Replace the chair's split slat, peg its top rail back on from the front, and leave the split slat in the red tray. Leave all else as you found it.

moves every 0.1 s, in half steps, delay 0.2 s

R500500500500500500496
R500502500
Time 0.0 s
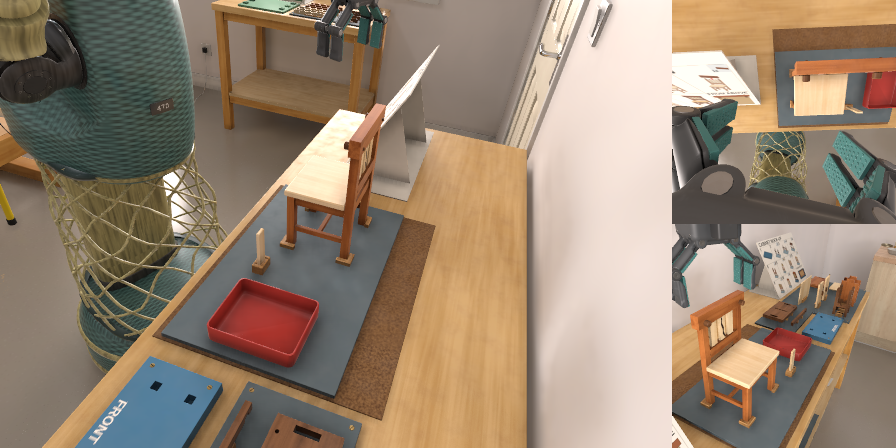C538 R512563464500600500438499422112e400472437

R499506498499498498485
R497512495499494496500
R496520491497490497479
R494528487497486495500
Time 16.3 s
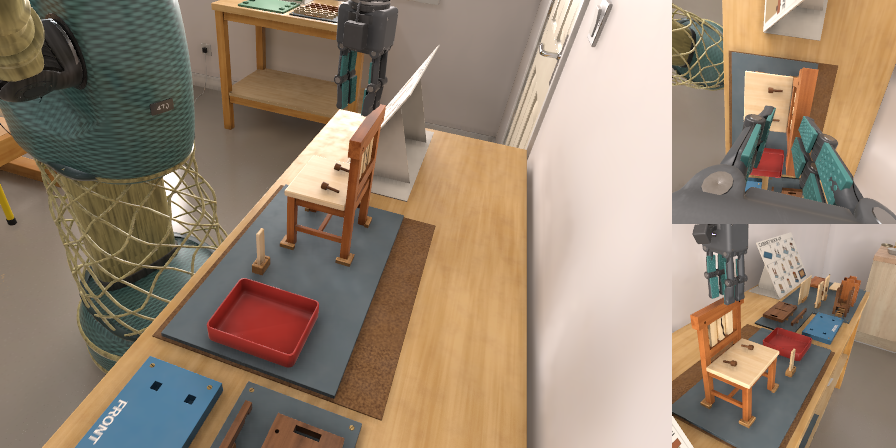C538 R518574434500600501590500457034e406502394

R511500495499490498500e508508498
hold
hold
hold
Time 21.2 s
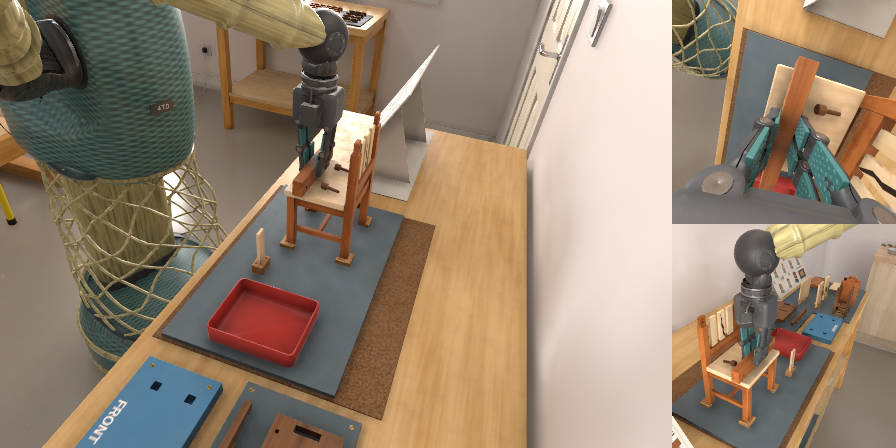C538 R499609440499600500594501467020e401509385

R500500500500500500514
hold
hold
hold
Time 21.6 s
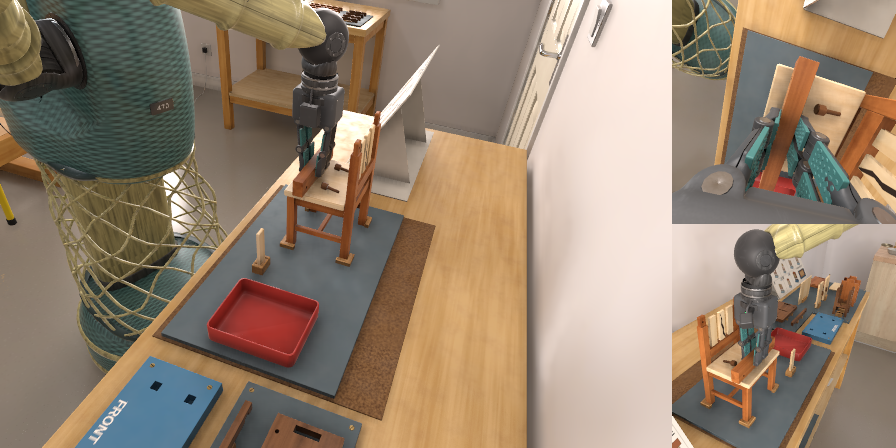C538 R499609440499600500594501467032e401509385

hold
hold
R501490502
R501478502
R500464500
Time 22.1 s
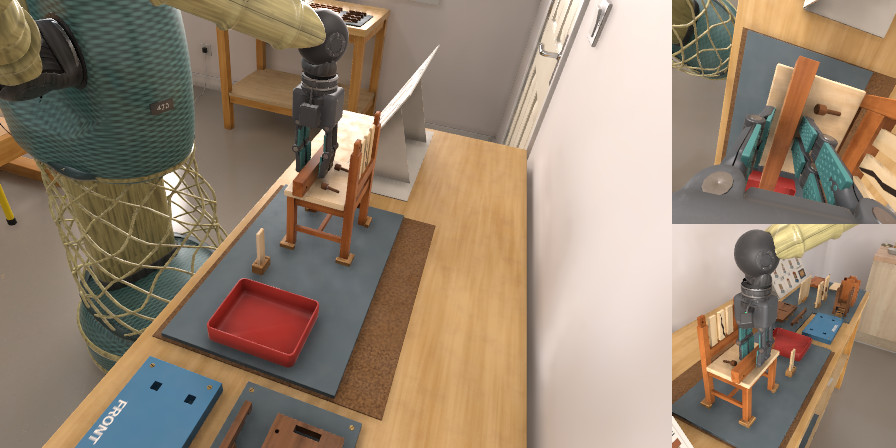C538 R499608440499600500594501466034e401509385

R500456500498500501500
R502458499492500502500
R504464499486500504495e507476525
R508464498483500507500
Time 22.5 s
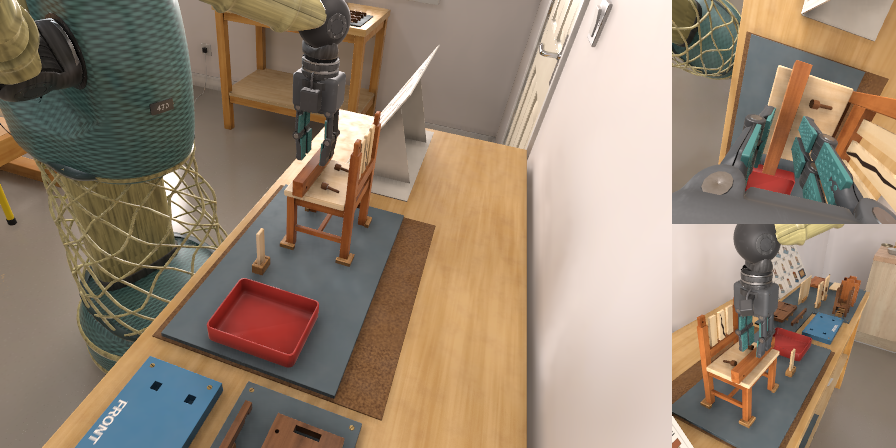C538 R499600440499600498594500466034e399504388

R509460496477500508500
R511454495472500510500
R511448495468500513495
R514446492468500513500
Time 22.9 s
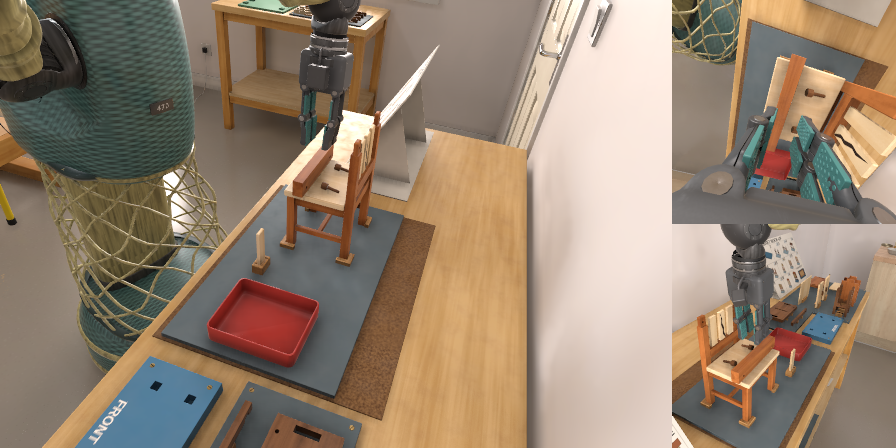C538 R501591439494598482594500466029e403497398

R520448491468500511500e532466572
R524454489470500510500e536478565
R532464487473500509500
R543474484479500508500
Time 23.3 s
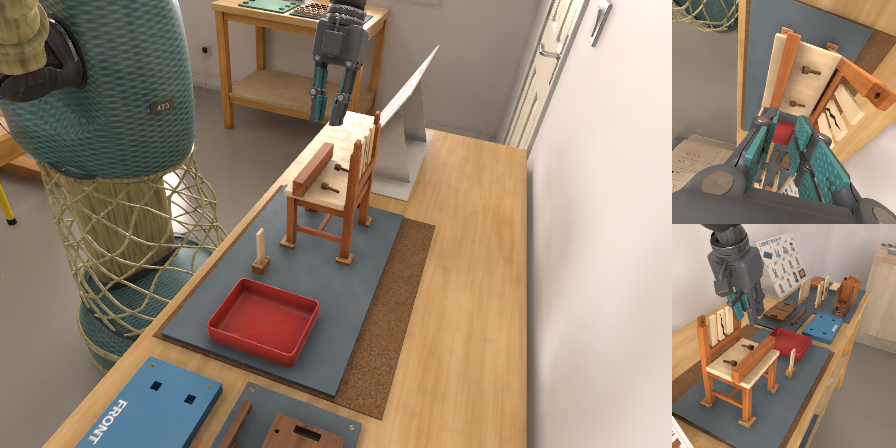C538 R505580437485591460594500466024e409490413

R553482480485498506500
R555492479490498503500
R549500481e536520511
R536504488
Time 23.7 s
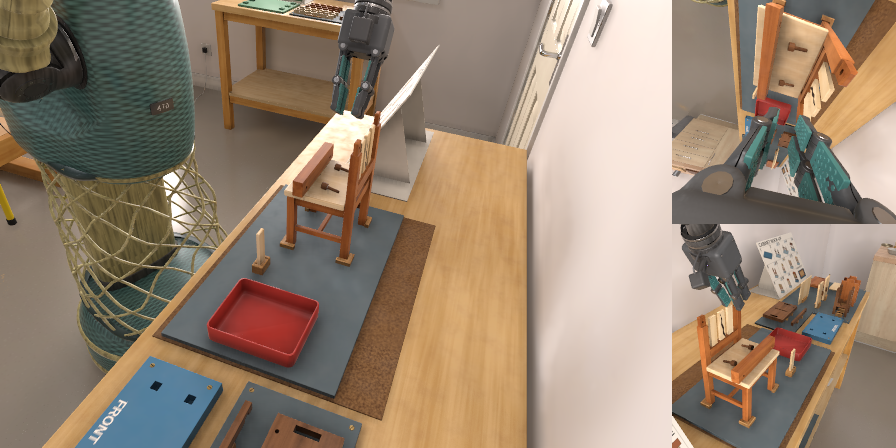C538 R515576433482585450594501467024e418490422

R525502491
hold
R502500499
hold
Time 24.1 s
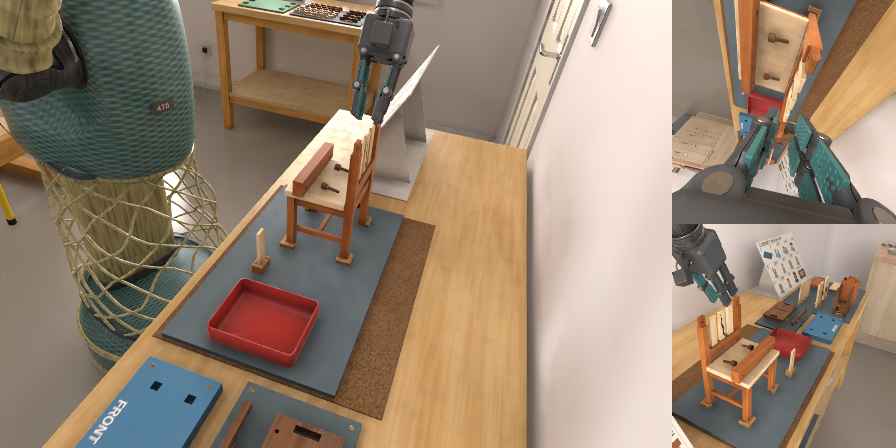C538 R521576431482585450594501467024e422493422

hold
R501500502
hold
hold
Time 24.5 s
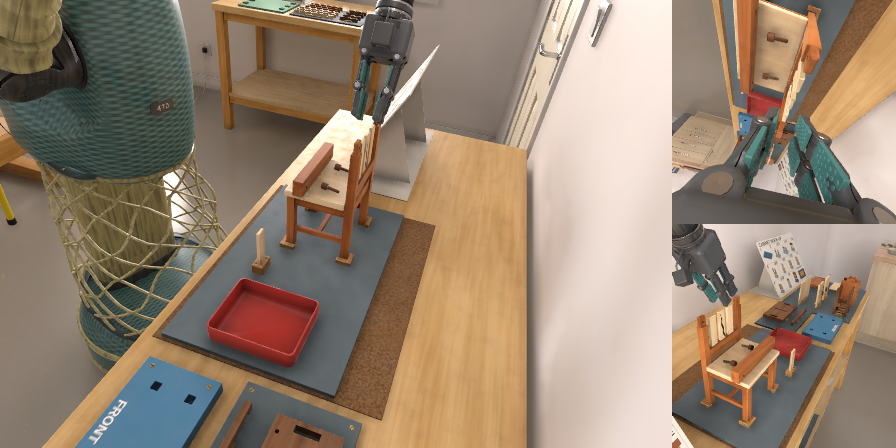C538 R521576431482585450594500467024e422493422

hold
R500508500
R500518500500502500500
R500528500
R500534500
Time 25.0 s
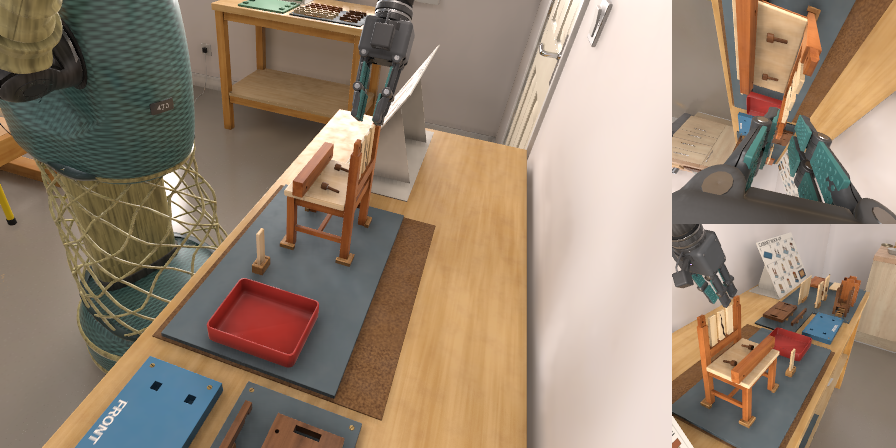C538 R521578431482585450594500466024e423493422

R500528500e509512494
R500520500e507510494
R500510500e503506497
hold
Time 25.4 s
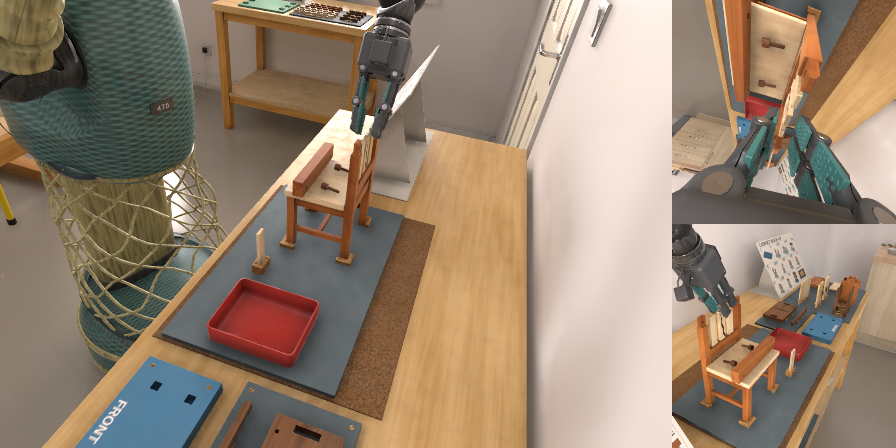C538 R521584431482585450594500466024e425496421

hold
R500500500500500500482
hold
hold
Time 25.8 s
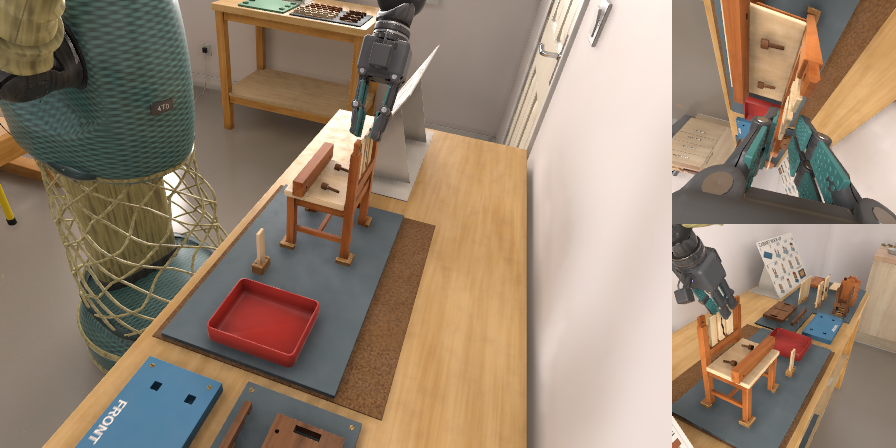C538 R521585431482585450594500466023e425496421

hold
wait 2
R498490501
R498480501
R501474502
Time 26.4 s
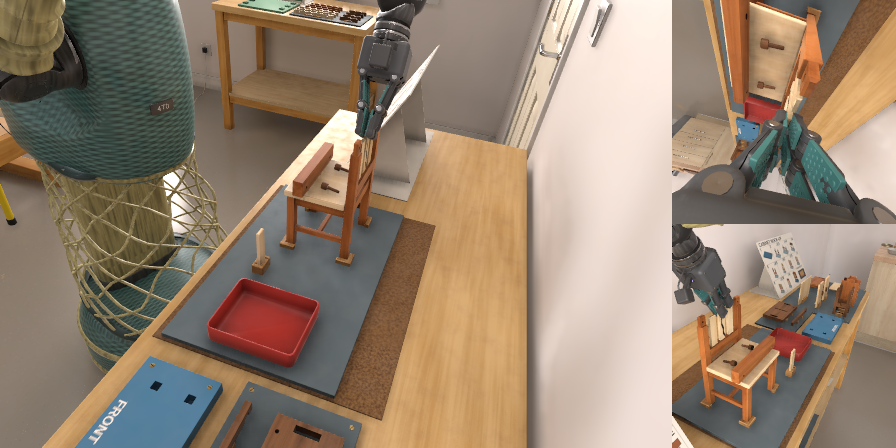C538 R521585431482585450594500466006e425496421

R501472502
R498470501
R492468500e487490497
R476476502
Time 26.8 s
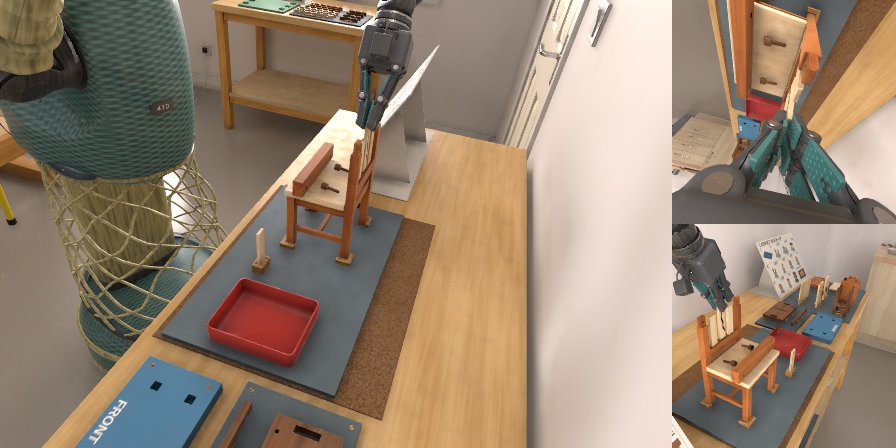C538 R521579431482585450594500466006e423493423

R462488504
R447494502
R441498495502502499500
R441502480503506497500e449486464
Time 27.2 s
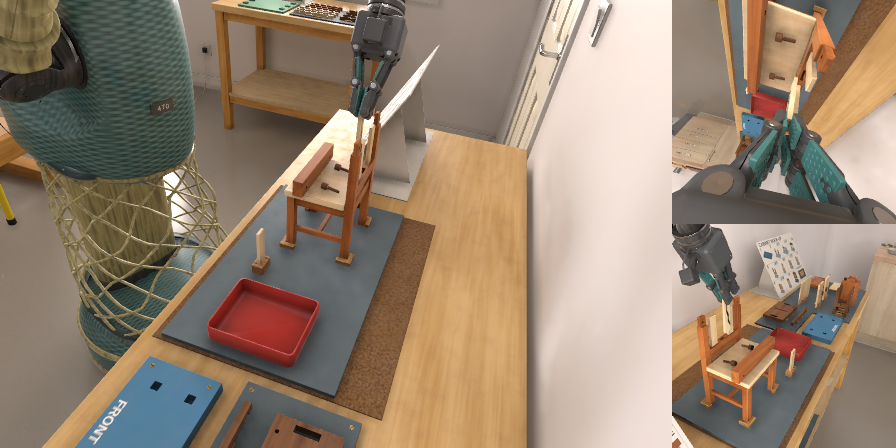C538 R515575431482585450594500466006e416489421

R446506460505510495500e445494450
R451510439508514492500e439502440
R452512420511516489500e430508430
R451514409513518486500e422514425
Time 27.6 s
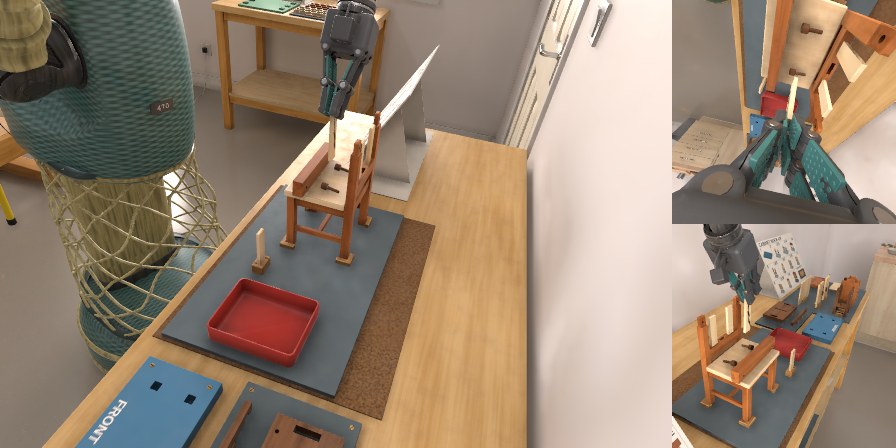C538 R502576425482586453592498461006e404487411

R450514406513520486500e418518426
R453518407515520486500e418524426
R455524408514522484500e419528428
R460534418516524481500e424534433
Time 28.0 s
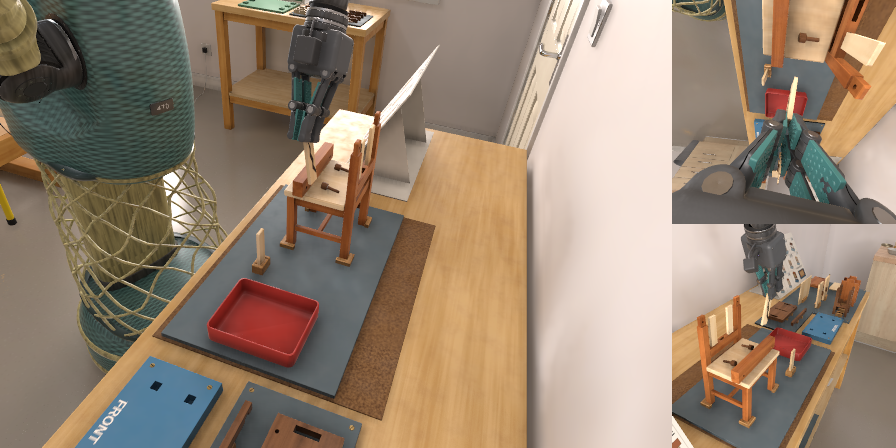C538 R492579406486592464585493449006e386491395

R464540427518526481500e427540436
R472544439518526481500e435542443
R477550450517526479500e441542447
R481554460515526479500e446542452
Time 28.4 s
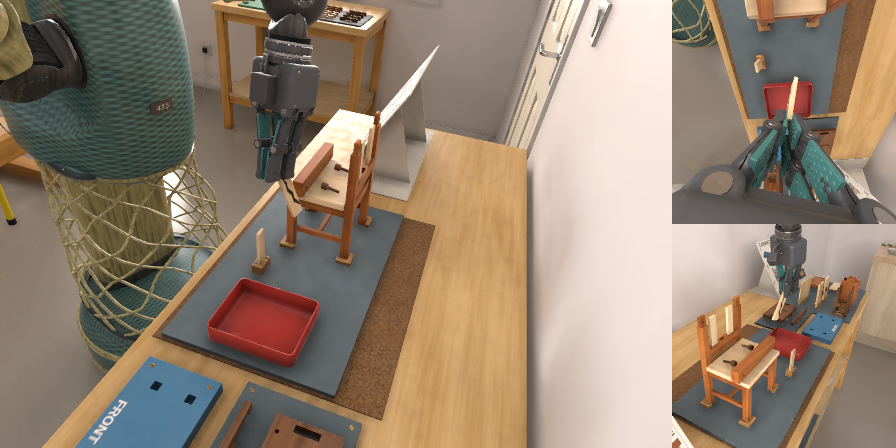C538 R483587388494597478573489433006e371500381

R484554465516526481500e451544457
R488554470518528481500e452546459
R491556473519528478500
R492558477517526479500
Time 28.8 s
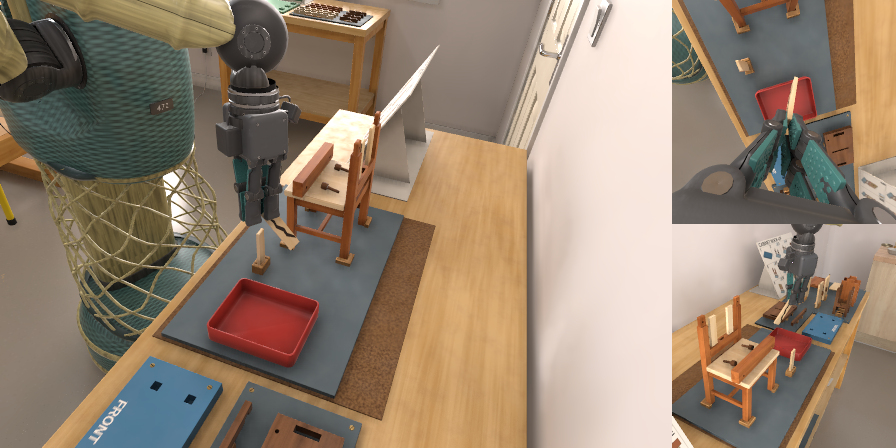C538 R479599379506599490556489418006e360509371

R492558479517526479500
R495556483517526479500
R495554483516524481500e459550470
R496546485514520484500e464546474
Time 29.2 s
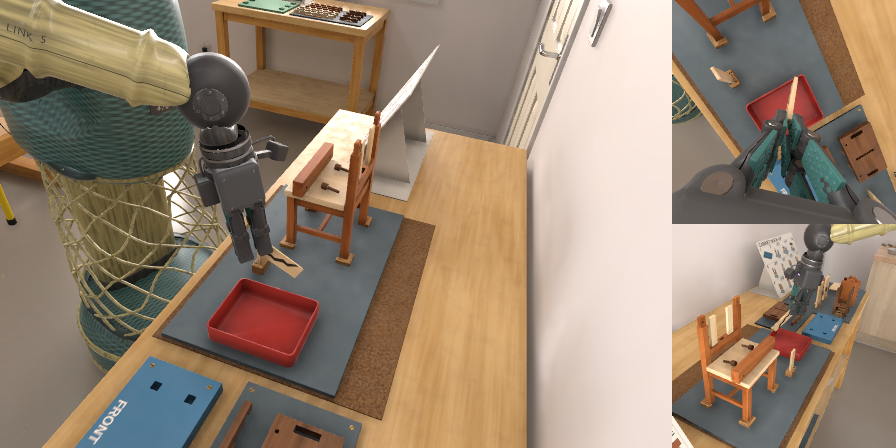C538 R478612374520598501537493407006e351519364

R496538486511516487500
R498526492508512490500
R499514496
R499506498501502498500
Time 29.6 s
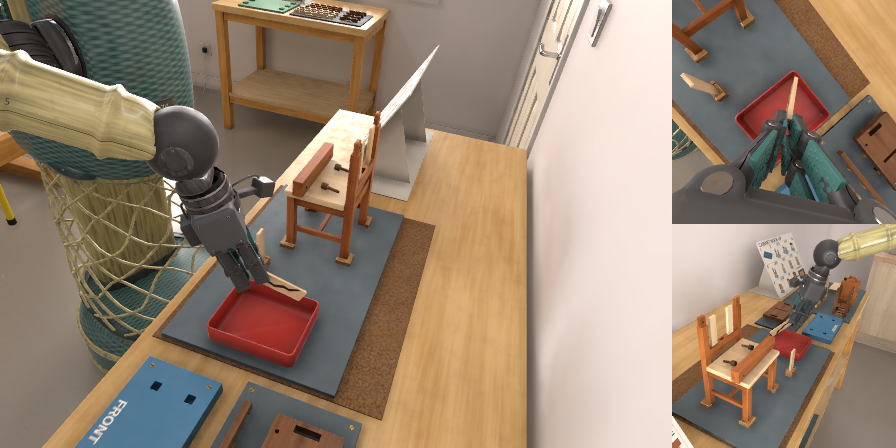C538 R477621371531595506523499403006e345526360

hold
hold
hold
hold
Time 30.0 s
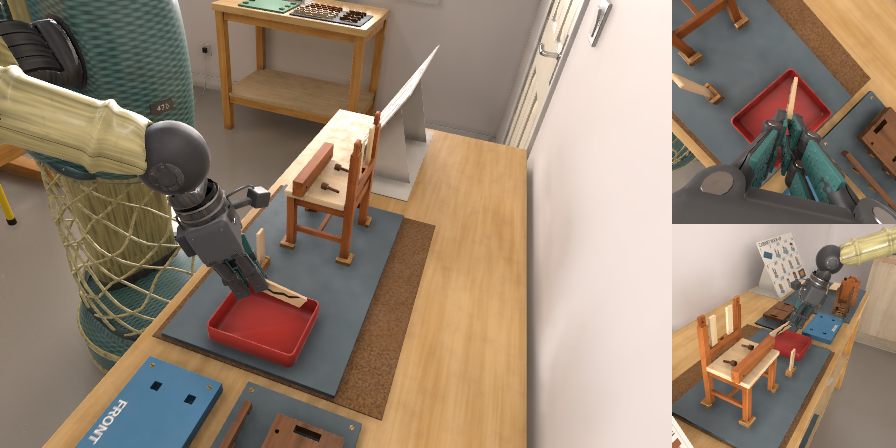C538 R477623371533594507521500402006e345527360

R501508502
R501518502
R500528500
R500534500
R501530502
R498520501e500512494
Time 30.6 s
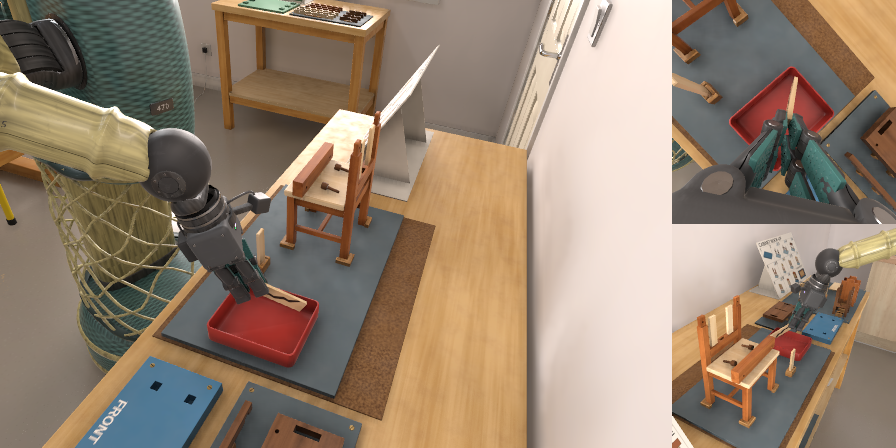C538 R477627371533594507521500402006e347528359

R496516499
R491518498
R487522499
R483524498
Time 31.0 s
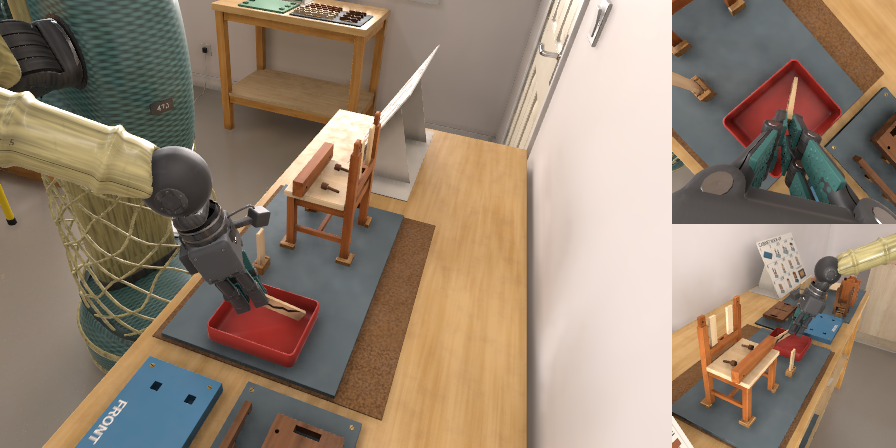C538 R476632370533594507521500402006e347530358

R481528497
R484528496
R489522499
R492516500
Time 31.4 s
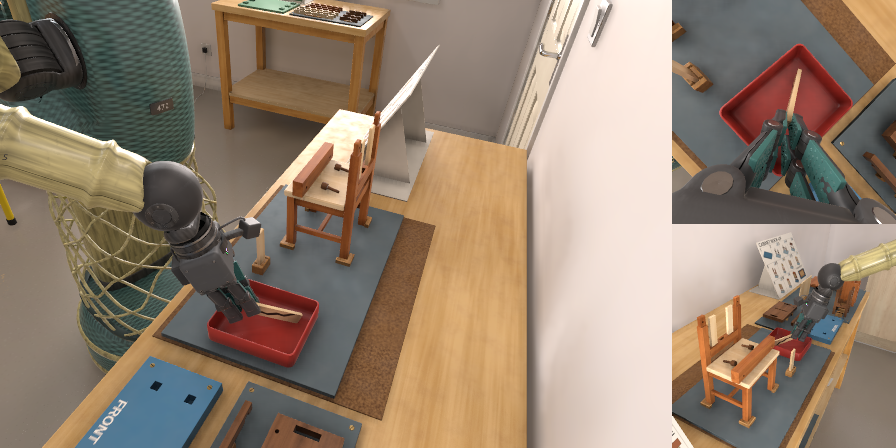C538 R472638370533594507521500402006e345532357

hold
R498504501
hold
hold
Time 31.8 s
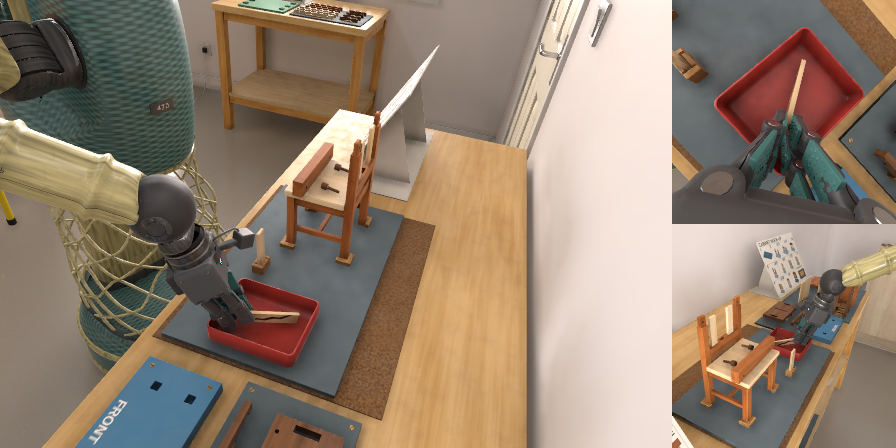C538 R471641369533594507521500402006e344533357

hold
R501498502500500500512
hold
hold
hold
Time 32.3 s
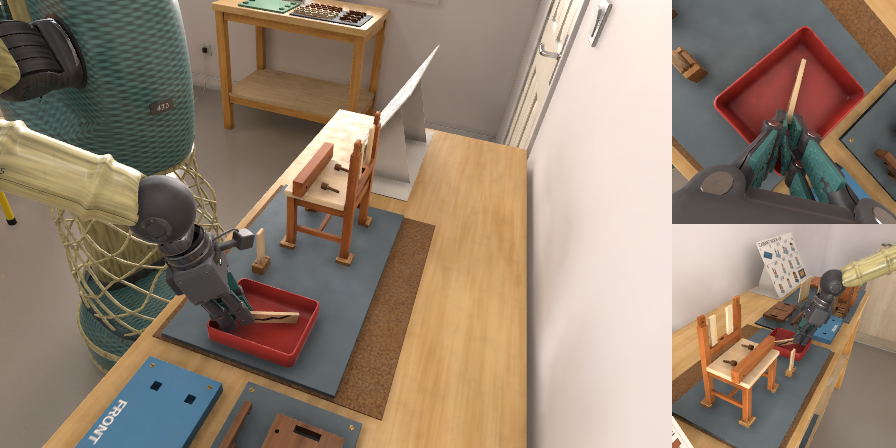C538 R471641370533594507521500402015e344533357

hold
hold
R500490500
R500476500500500500503e490498501
R501456502500500500503e485494504
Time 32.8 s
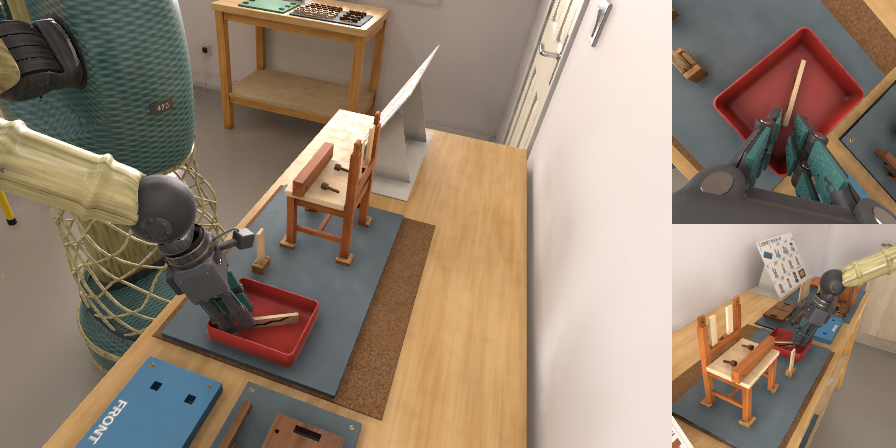C538 R471640369533594507521500402018e344533357

R501442504500498500500e481488507
R503440510500494500500e481490505
R504446515501486498500e484496502
R504456524503480497500e485504500
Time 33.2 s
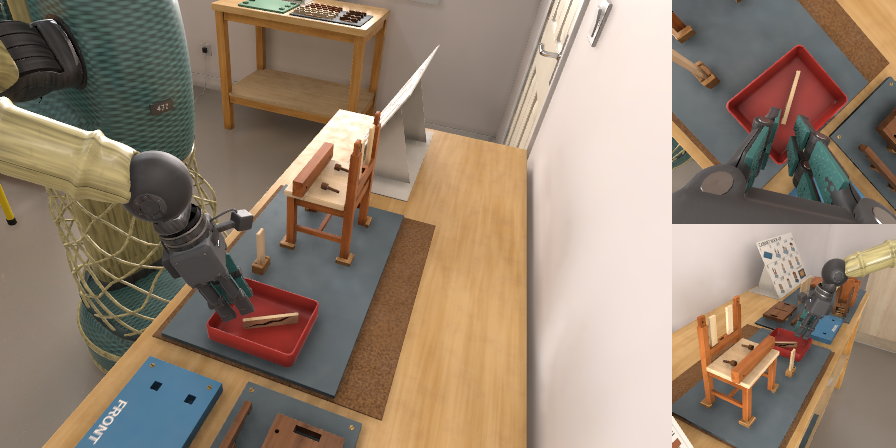C538 R471629370533594508523500403021e340531358

R505462528505474497500
R507468535505468495500
R508474539505466495503
R508480539505464495500
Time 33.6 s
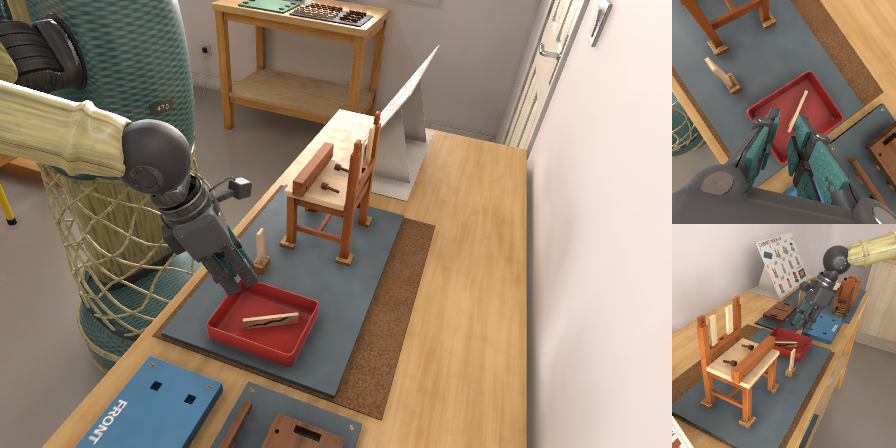C538 R472621376534593517541501409021e338533358

R508480537507462494500
R506482540507462494500
R506482540506462492500
R506482540506464492500e514524490
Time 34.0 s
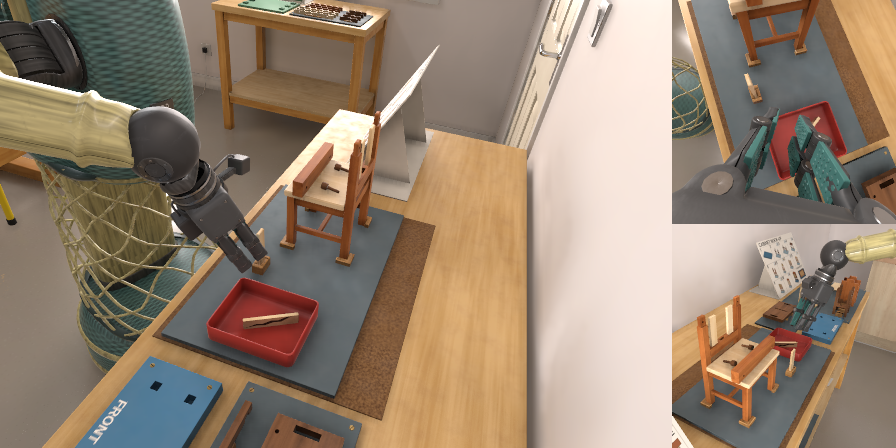C538 R473616385531590530565503424024e339536356

R506482540505464495500e520522490
R507484542505464495500
R507486544507464494500
R505492544505468495500
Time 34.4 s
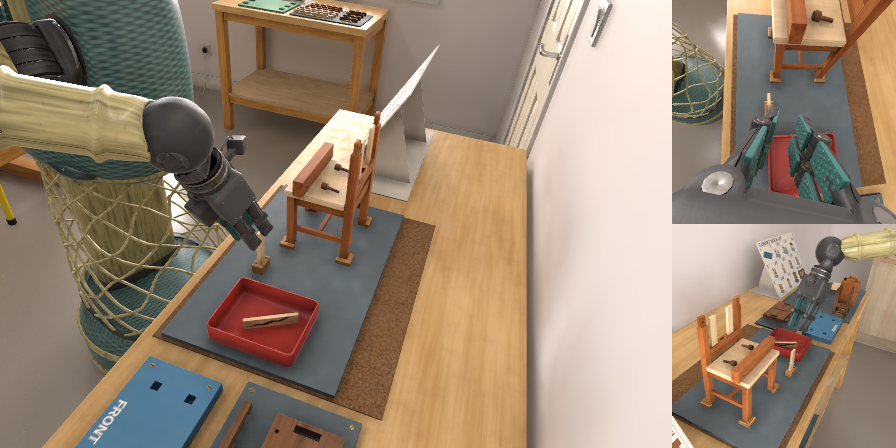C538 R475613393526588541583502445024e343540354

R506500546505474497500
R505508548503480497500
R504516545501486498500
R501518535502492499500
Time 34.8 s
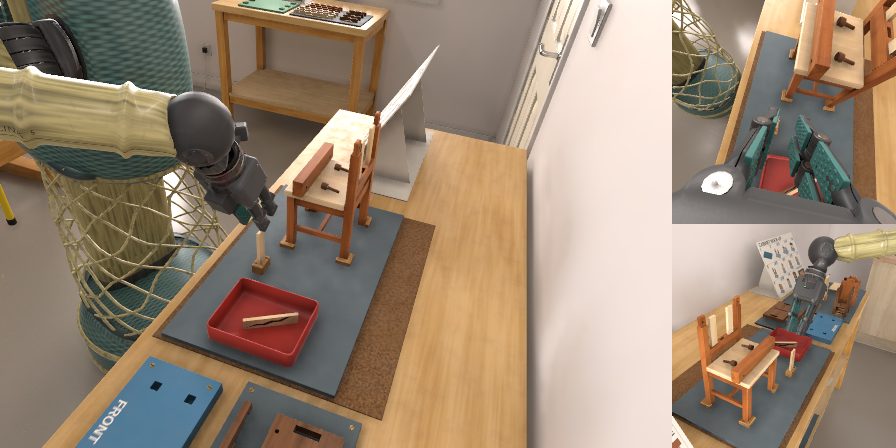C538 R476612403519585548593500463024e349542354

R502514522
R501508512
hold
hold
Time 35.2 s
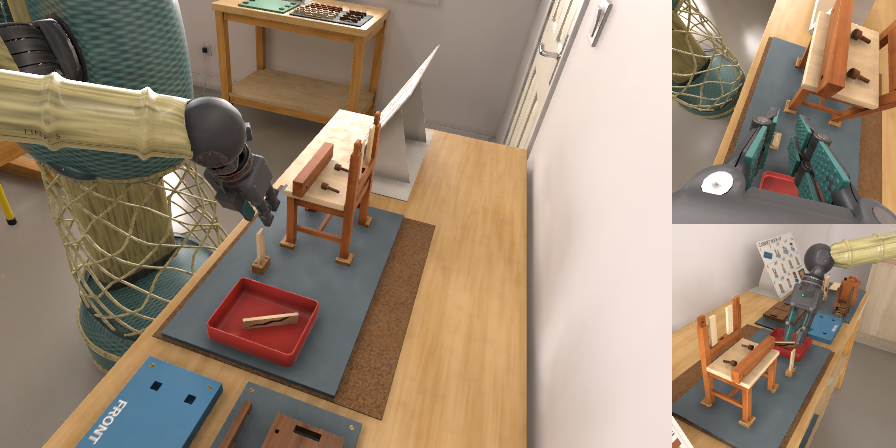C538 R476615408517585550594500466024e352542354

R500500500
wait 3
R500508500
R500518500500498500500
R501530502
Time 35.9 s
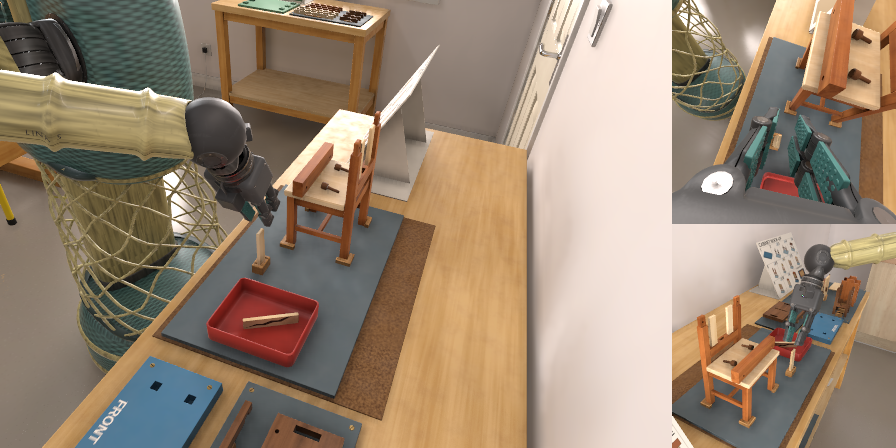C538 R476616409518585550594500466024e352542354

R501536502e509522494
R501530502e509518496
R500520500500500500500
R500510500
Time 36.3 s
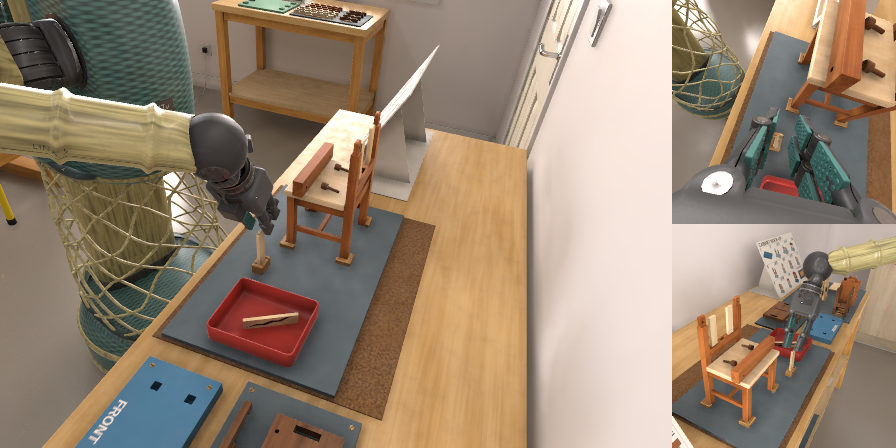C538 R476622409517585550594501467024e353546353

hold
hold
R501500502500500500476
R501500502
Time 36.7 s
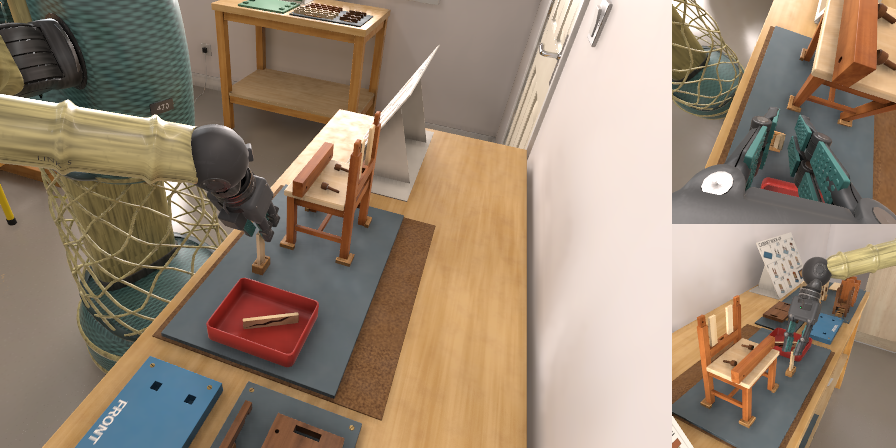C538 R476624408517585550594501467024e353546352

hold
hold
hold
hold
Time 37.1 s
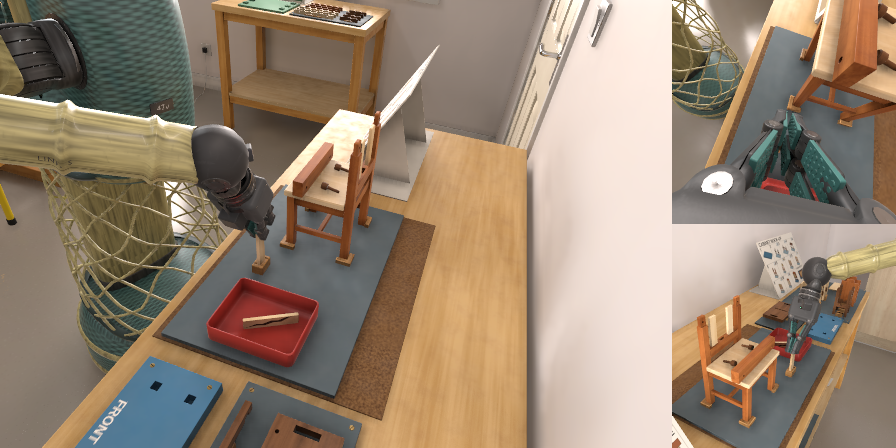C538 R476624409517585550594501467005e353546352

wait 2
R500492500
R500484500
R501478502
R501476502
R501472502
R500468500
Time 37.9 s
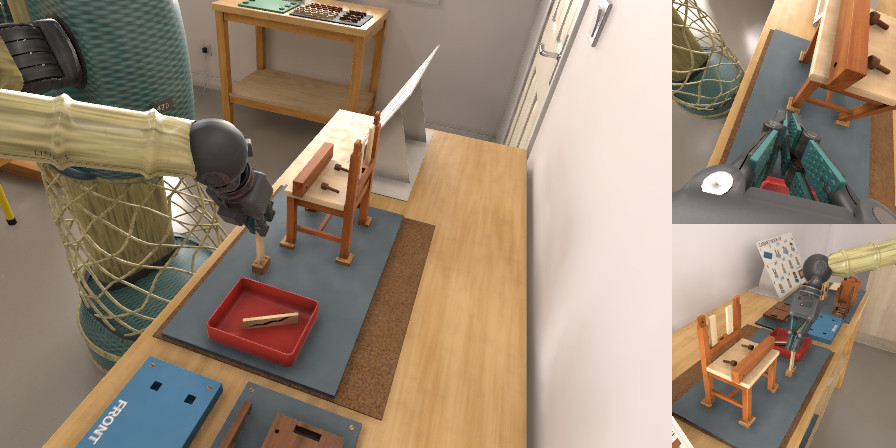C538 R476621409517585550594501467005e353544353

R500472500
R501482502
R501492502
hold
